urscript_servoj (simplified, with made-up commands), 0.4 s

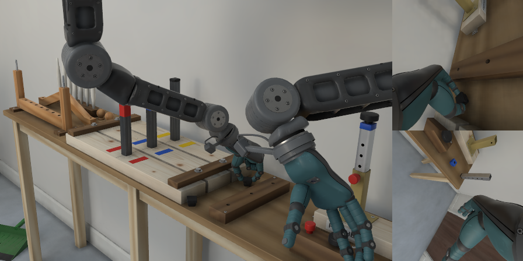R joints 0 44 -121 121 13 -104 154, -235 -246 197, -76 -11 -64, 45 -79 -41, 96, tips 15 -12 123, 21 106 124, 4 106 125, -13 107 122. L joints 2 9 -53 73 17 -26 -43, 343 -53 25, 33 6 -94, -17 98 0, 10, tips 15 -29 124, 16 -64 125, 6 -44 69, -10 -40 61. Torso joints 610. Base. Camera -816 -216 565, 91 25 -33, 27 -96 1
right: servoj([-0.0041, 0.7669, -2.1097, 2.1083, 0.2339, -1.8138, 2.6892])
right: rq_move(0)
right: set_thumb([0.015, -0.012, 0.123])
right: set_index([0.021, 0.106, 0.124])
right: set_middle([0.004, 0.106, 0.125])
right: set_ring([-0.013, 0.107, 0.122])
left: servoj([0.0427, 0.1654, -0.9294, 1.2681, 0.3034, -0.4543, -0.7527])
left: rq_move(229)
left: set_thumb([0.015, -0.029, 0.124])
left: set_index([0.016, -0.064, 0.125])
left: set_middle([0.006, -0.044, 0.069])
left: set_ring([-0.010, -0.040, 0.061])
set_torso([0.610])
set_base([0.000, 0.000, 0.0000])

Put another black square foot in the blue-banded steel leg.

right: servoj([-0.0045, 0.7660, -2.1094, 2.1054, 0.2341, -1.8122, 2.6890])
left: servoj([0.0067, 0.1795, -0.9008, 1.3562, 0.2793, -0.5120, -0.7531])
left: rq_move(255)
left: set_thumb([0.017, -0.047, 0.118])
left: set_index([0.018, -0.047, 0.119])
left: set_middle([0.006, -0.044, 0.065])
left: set_ring([-0.010, -0.041, 0.057])
set_torso([0.611])
set_base([0.000, 0.000, -0.0003])
